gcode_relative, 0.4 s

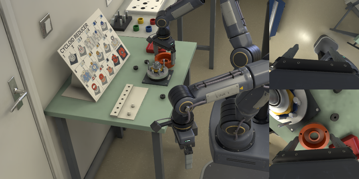R 467 -315 34, 0 0 -100, 86 -51 0, 110. L 202 460 200, 0 0 -100, 47 -88 0, 110. Base. Camera -10 1367 1186, 29 -74 -61, -95 -30 -9

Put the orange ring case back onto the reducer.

T1 G91 G1 X0.1 Y-0.3 Z-1.1 A0.0 B0.0 C0.0 S85.0
